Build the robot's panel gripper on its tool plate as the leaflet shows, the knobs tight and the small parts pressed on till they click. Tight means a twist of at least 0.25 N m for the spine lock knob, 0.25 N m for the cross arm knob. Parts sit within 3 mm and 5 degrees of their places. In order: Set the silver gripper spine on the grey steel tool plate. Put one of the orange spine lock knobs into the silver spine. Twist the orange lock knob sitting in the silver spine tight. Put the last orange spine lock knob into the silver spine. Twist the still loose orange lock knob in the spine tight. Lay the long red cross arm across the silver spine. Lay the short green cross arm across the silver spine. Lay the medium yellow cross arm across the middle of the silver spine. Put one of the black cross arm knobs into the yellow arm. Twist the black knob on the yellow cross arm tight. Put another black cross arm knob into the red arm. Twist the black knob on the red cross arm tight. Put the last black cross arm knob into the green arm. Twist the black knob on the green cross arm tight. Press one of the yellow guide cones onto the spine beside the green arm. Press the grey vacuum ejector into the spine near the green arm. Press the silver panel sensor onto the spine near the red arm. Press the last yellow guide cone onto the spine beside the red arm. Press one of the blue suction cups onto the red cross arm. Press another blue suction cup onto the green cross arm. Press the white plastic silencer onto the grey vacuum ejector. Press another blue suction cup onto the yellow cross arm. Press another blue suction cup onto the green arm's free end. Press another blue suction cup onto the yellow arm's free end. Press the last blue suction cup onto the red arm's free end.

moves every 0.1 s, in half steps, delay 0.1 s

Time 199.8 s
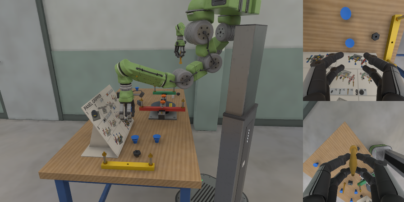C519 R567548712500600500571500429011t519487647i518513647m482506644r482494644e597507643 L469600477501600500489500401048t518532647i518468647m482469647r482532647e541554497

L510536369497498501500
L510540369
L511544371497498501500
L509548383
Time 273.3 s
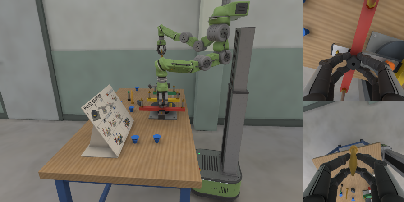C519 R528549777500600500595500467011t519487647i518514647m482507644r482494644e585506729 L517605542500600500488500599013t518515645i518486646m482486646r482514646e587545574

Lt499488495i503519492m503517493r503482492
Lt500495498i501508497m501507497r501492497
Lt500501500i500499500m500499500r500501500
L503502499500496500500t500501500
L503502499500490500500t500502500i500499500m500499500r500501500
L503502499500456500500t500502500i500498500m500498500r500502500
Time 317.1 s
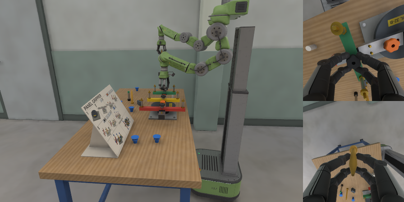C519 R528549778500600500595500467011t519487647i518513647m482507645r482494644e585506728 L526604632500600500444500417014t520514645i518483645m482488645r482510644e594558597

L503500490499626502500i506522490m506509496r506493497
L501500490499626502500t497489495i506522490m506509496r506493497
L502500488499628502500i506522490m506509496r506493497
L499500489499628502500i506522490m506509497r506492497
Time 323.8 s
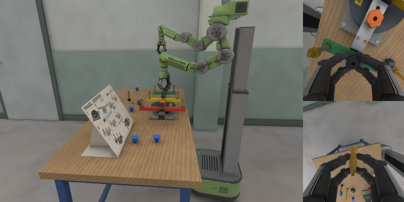C519 R528549778500600500595500467011t519487647i518513647m482507645r482494644e585506728 L526605632500600500400500491016t520515646i518483646m482488645r482512645e594554596

L501498490499626502500m500514494r500488495
L499498491499626502500i500518493
L499498491500626500500t499487494i500519492m500515493r500486494
L497498491500626500500i500520492m500516493r500485493
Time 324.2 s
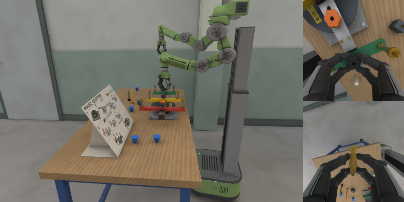C519 R528549777500600500595500467011t519487647i518513647m482507645r482494644e585506728 L526605631500600500431500573017t520516646i518483646m482488645r482513645e595550596

L496498492501626503500t499486494e497494501
L496498492501626503500r500484493e497500501
L496498492501626503500t499485494i500521491m500516492r500483492e496502501
L497498495500626500500e495498503
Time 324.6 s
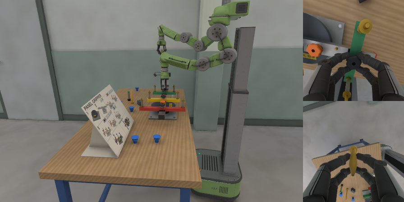C519 R528549777500600500595500467011t519487647i518513647m482507645r482494644e585506728 L527605631500600500503500600016t520516646i518484646m482489645r482513645e595550596

L497498495500626500500
Re497498501 L497498495500616500500e495498503
L499498496499572502500
hold
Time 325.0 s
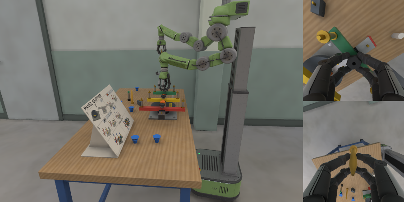C519 R528549777500600500595500467011t519487647i518513647m482507645r482494644e585506728 L526605631501600500578500563016t520516646i518484646m482489645r482513645e595549596

L499498496500504500500i500520492m500514494
hold
hold
Lt499490496i500514495m500510496r500488495
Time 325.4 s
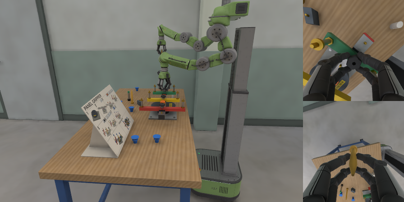C519 R528549777500600500595500467011t519487647i518513647m482507645r482494644e585506728 L526605631500600500585500552016t520516646i518484646m482489645r482513645e595549596

L499498497500496500500t500497499i500504499m500503499r500496499
L499498497500494500500t500501500i500499500m500499500r500501500
L501498498500486500500t500501500i500499500m500499500r500501500
L501498498500446500500t500501500i500498500m500498500r500501500
L501498498500404500500t500501500i500498500m500498500r500502500
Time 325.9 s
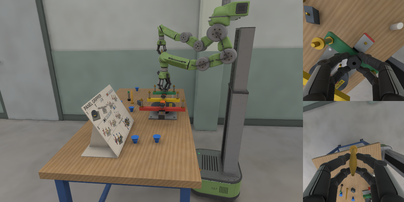C519 R528549777500600500595500467011t519487647i518513647m482507645r482494644e585506729 L526605631500600500581500559021t520519647i518482646m482487646r482515645e595550596

L499498497499380502500t499505500i500494500m500491500r500507501
L499498497499374502500t498506500m500489501r500510501
L499498497500374500500t498506500m500491501r500511501
L501500498500374500500t499502500r500509501
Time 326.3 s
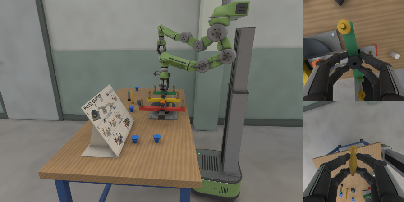C519 R528549777500600500595500467011t519487647i518513647m482507645r482494644e585506729 L526605630500600500524500597029t520523647i518478646m482481646r482520646e595553596

L501500498500374500500r500502500
L503500499500376500500t500499500r500499500
L503498499500376500500t500499500r500497500
L503498497500376500500
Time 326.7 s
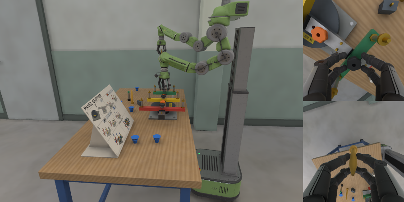C519 R528549777500600500595500467011t519487647i518513647m482507645r482494644e585506729 L526605631500600500440500580034t519525647i518476647m482476646r482527646e594557596

L501498496500378500500
L501500496501378498500
L501500498501378498500
L501500498500376500500
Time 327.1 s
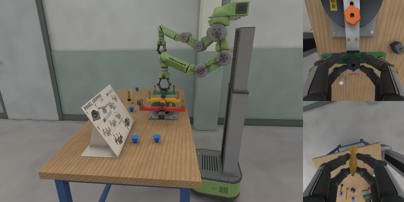C519 R528549777500600500595500467011t519487647i518513647m482507645r482494644e585506729 L526605631500600500400500505033t519525647i518476647m482476646r482525646e593561597

L503498499500376500500
L503498499500376500500
L503498497500378500500e495504503
L501500496501378498500
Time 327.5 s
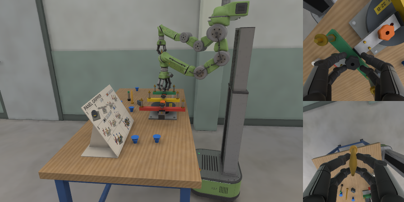C519 R528549777500600500595500467011t519487647i518513647m482507645r482494644e585506728 L526605631500600500433500426033t519525647i518476647m482476646r482524646e592565597

L501500496501378498500e493500502
L501500498500376500500e494502500
L503498499500376500500e497498501
L503498499500378500500e497500501
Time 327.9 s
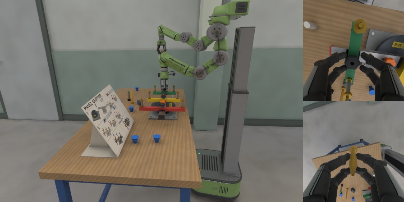C519 R528549777500600500595500467011t519487647i518513647m482507645r482494644e585506728 L526605631500600500524500403033t519525647i518476647m482476646r482524646e592566598

L501498496500378500500e496500501
L501500496500378500500t500497500i500503500m500502500r500498500e496500501
L501500496500378500500t500495500i500505500m500505500r500492500e496500499
L503498499500382500500t500495500r500490500
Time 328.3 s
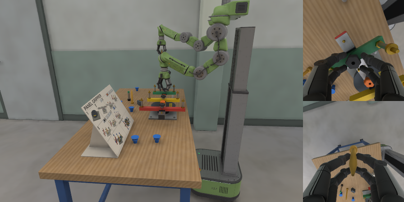C519 R528549777500600500595500467011t519487647i518513647m482507645r482494644e585506728 L526605631500600500584500446032t519524647i518476647m482476646r482524646e592566598

L503498499500412500500t500495500i500505500m500505500r500495500
L501498498502454501500t500499500i500505500m500505500r500496500
L501500496502526501500t500501500i500505500m500505500r500499500
L501500496500588500500t500493497i500507497m500507497r500491497
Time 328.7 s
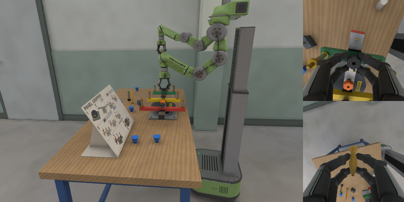C519 R528549777500600500595500467011t519487647i518513647m482507645r482494644e585506728 L526605631500600500600500505022t519520647i518481647m482482646r482517647e591567598

L501500496499620502500t500482493i500520491m500520491r500477490
L503498497500626500500t500474488i500532482m500529483r500467481
L503498497500626500500t499477489i500532482m500527485r500470483
L503498497502626501500t499480491i500531484m500524487r500476487
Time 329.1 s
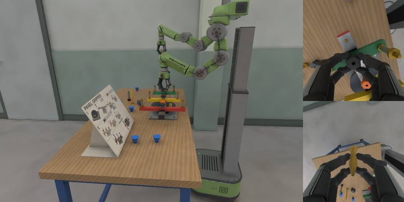C519 R528549777500600500595500467011t519487647i518513647m482507645r482494644e585506728 L526605631501600500571499429016t520515645i518482646m482488644r482509644e592564597

L503496497502626501500t498483492i500529486m500521489r500481490
L503496497499626502500t498484493i500527487m500520490r500482491
L504496495499626502500t498485493i500526488m500519491r500483492
L504496493499628502500m500518491r500484492
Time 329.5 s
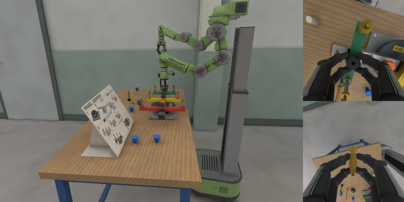C519 R528549778500600500595500467011t519487647i518513647m482507645r482494644e585506728 L525605631500600500489500401017t520515645i518482646m482489644r482509644e593560597

L504496493500626500500i500525488m500518491r500484492
L504496493500626500500t498486494m500517492r500485493
L505496491500626500500i500524489
L503496490501626503500
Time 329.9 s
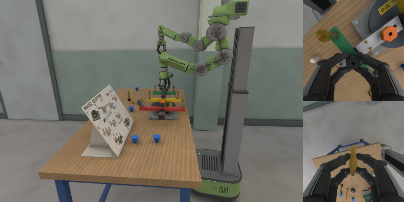C519 R528549778500600500595500467011t519487647i518513647m482507645r482494644e585506728 L526605632501600500422501437017t520515645i518482646m482488644r482510644e594557597

L503498490501626503500t499486494i501525488
L501496490499626502500i501524489r501486493
L501496490499626502500
L499498489499626502500t498487494i501524489m501516493r501485493
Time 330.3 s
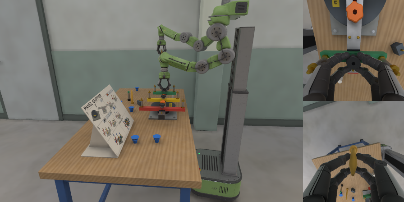C519 R528549778500600500595500467011t519487647i518513647m482507645r482494644e585506728 L526605632500600500406500533017t520516646i518483646m482488645r482510645e595553596

L497498489499626502500
L497496489499626502500i501524489m501515493r501485493
L497496491500626500500e496488501
L494498492500626500500t499484494i501523489m501515493r501484493e495496503
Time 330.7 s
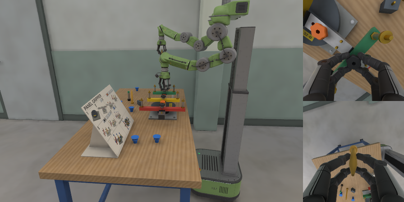C519 R528549777500600500595500467011t519487647i518513647m482507645r482494644e585506728 L527605631500600500467500594017t519517646i518484646m482489644r482511645e595550596

L495498494500626500500t499484493i501524488m501515493r501482492e495500503
L495496494501626503500
L495496494501626503500
L497496497499618502500
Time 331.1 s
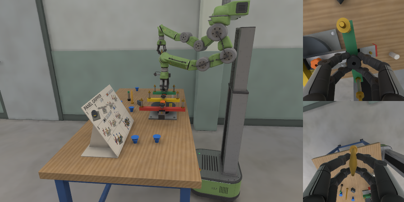C519 R528549777500600500595500467011t519487647i518513647m482507645r482494644e585506728 L527606631500600500543500591017t520517646i518484646m482490644r482511645e595549596

L497496497499576502500
L499496497500530500500t498484493i501524488m501514493r501483492
L499496497
hold
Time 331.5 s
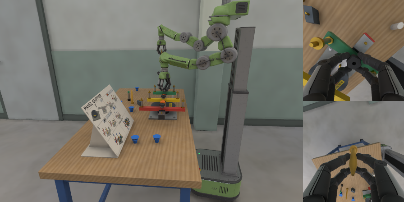C519 R528549777500600500595500467011t519487647i518513647m482507645r482494644e585506728 L526606631500600500584500553017t520517646i518484646m482490644r482511645e595547596

Lt499490496i501516493m501508496r501490496
Lt500496499i500506498m500503499r500496499
Lt500501500i500499500m500499500r500501500
L499496497499496502500t500501500i500499500m500499500r500501500
L499498497499486502500t500502500i500499500m500498500r500501500
L498498499500446500500t500502500i500498500m500498500r500502500
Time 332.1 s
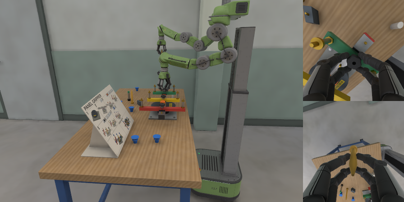C519 R528549777500600500595500467011t519487647i518513647m482507645r482494644e585506728 L526605630500600500584500555022t520519646i518482646m482488645r482513646e595547596

L500498500500404500500t499505499i500494500m500492500r500508500
L500498500500380500500t498506500i500493500m500491501r500512501
Ri501486494m500494497r500506497 L500498500500376500500t498506500i500496501m500491502r500512501
L498498499500376500500t499502500i500498500r500510500
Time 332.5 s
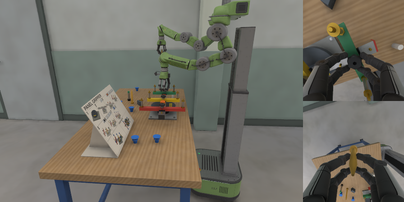C519 R528549777500600500595500467011t519487647i518513647m482507645r482494644e585506729 L526605631500600500533500594032t519525646i518476646m482481645r482521646e595551596

L501500498500376500500t500499500m500496501r500503500
Ri501486494 L503500497500378500500r500499500
Rt500510496i501485494 L504498495500378500500
Ri501485494m500493497r500507497 L503498497500378500500
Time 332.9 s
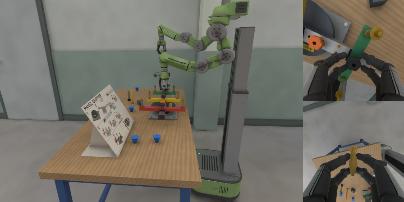C519 R528549777500600500595500467011t519487647i518513647m482506644r482494644e585506728 L526605631500600500449500586033t519525646i518476646m482476647r482526646e594555596

Ri501485494 L503500499500376500500
Ri501485494 L501500498498378499500
L501500498500378500500
L501498498500378500500
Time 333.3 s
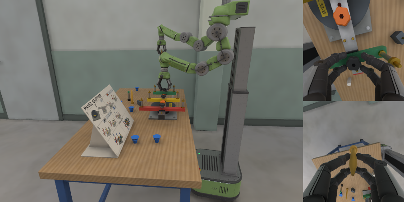C519 R528549777500600500595500467011t519487647i518513647m482506644r482494644e585506728 L526605631500600500404500527033t519525646i518476646m482475647r482525646e594558597

L503498497501378498500
L503498497501378498500
Ri501485494m500494497r500506497 L501500496500378500500
Ri501485494 L501500498500378500500
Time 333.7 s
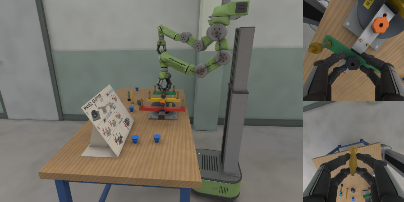C519 R528549777500600500595500467011t519487647i518513647m482506644r482494644e585506728 L526605631500600500417500444033t519525646i518476646m482475647r482525646e593562597

Ri501485494 L503500499500378500500
L503498499500378500500
Ri501485493m500493497r500507497 L501500496501380498500e493504502
Ri501485493 L501498496501378498500
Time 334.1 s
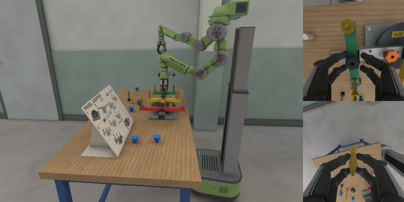C519 R528549777500600500595500467011t519487647i518513647m482506644r482494644e585506728 L526605631500600500489500401033t519525646i518476646m482475647r482525646e592566597

Ri501485493 L501498496500378500500
Ri501485494 L503500499500378500500
Rt500511496i501484494 L503500499500378500500t500498500i500502500m500503500r500498500
Ri501484494 L501498498500378500500t500493500i500507500m500507500r500492500
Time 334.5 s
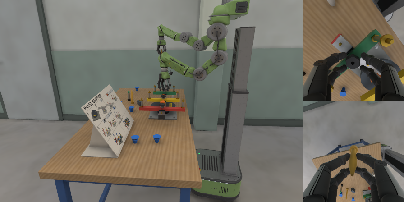C519 R528549777500600500595500467011t519487647i518513646m482506644r482494644e585506728 L526605631500600500576500435033t519525646i518476646m482475647r482525646e591569598

Ri501484494 L501498496500384500500t500490500i500510500m500505500r500490500
Ri501484493 L501498496500412500500t500496500i500504500m500505500r500496500
Rt500510496i501485494m500494497 L501498496500454500500t500502500i500499500m500505500r500496500
Rt500509496i501486494r500506498 L501500496500526500500t500493497i500507497m500508497r500493497
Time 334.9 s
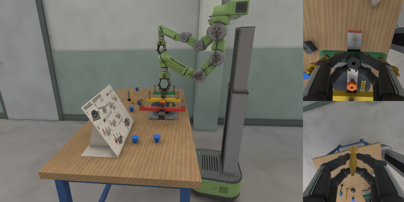C519 R528549777500600500595500467011t519487647i518513647m482506644r482494644e585506728 L526605631500600500600500497022t519520647i518482647m482481647r482517646e590571598

Ri501486494m500495498r500505498 L501500496502588501500t500482493i500522491m500522491r500478491
Ri501487494 L501500496502620501500t500474489i500534483m500531483r500469483
Ri501487494 L501498496500626500500t499474487i500538478m500532481r500467481
Ri501486494 L503498497499628502500t499476488i500537479m500528483r500471483
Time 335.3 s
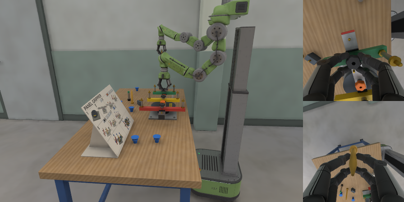C519 R528549777500600500595500467011t519486647i518513647m482507644r482494644e585506728 L526606631500600500589500454018t519516646i518483646m482489644r482512644e591569598

Rt500510496i501486494m500494497r500506497 L503496497499628502500t499479489i500533483m500524486r500475486
Ri501485494m500493497r500507497 L503496497500628500500t499481491i500531485m500522488r500478488
L503496497500626500500t498483492i500529486m500520489r500479489
Ri501485494 L504496495502626501500m500519490r500480490
